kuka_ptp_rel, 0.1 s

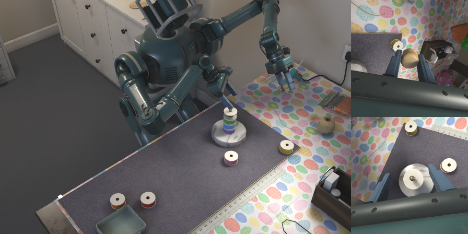R joints 88 22 -64 121 -113 94 58, 418 20 214, 51 35 -78, 56 -83 -1, 76. L joints 140 47 -125 109 -89 62 148, 534 220 241, 61 -2 -79, 79 -2 61, 32. Torso joints 245. Base. Camera 1290 -956 1306, -58 45 -67, 64 77 -3

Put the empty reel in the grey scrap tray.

R: PTP_REL {A1 -0.58, A2 0.21, A3 -0.49, A4 0.31, A5 -0.69, A6 -0.42, A7 0.06}
L: GRIP(21.2)
